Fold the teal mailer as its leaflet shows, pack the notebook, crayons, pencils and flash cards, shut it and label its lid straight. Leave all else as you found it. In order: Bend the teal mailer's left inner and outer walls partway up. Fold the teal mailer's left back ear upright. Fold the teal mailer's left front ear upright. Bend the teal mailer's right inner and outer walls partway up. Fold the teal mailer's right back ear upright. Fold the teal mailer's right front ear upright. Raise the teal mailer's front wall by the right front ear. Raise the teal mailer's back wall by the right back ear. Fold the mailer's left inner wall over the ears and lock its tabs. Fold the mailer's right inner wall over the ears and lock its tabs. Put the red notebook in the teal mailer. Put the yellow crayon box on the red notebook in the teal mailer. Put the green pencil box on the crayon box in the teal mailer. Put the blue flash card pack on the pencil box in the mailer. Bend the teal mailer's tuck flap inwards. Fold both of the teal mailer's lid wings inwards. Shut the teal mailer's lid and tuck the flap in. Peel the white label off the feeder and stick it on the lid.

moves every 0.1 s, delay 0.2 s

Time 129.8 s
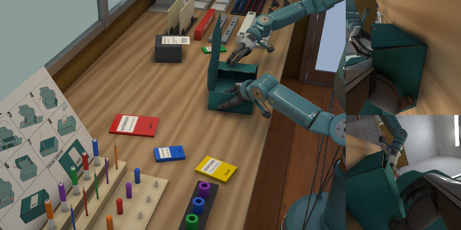C533 R557700642434570472481449416049t515516624i521581626m504578625e652662710 L543712590427567515479500402004t515468624i519450625m505449625e622684511

R497515499510505509500i500497500
R496519499507504507500i500496500
R496521500505503505500
R497520499503502503500i500496500
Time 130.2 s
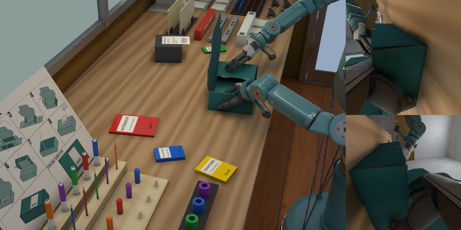C533 R556705642423563489480460410048t515516624i521580626m504578625e650659711 L543712590427567515479500402004t515468624i519450625m505449625e622684511

R497518498
R498514497501501500500i500496500
R499512497i500496500
R500512495
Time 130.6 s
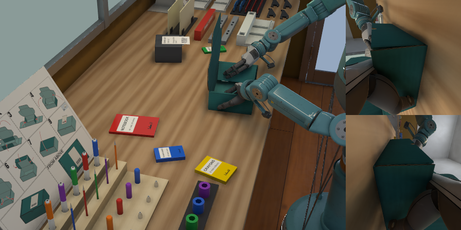C533 R555710641420560493479461410048t515516624i521579626m504578625e653668706 L543712590427567515479500402004t515468624i519450625m505449625e622684511

R501512494
Ri501497499
hold
hold
